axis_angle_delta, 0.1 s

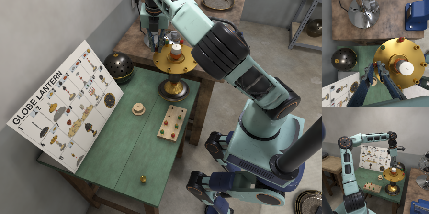R 508 -69 238, 8 -16 -98, -92 -40 -1, 15. Camera 136 575 799, 29 -54 -79, -88 -48 0

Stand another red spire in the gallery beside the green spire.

position: 0.0 0.0 -0.1; gripper: 3.2
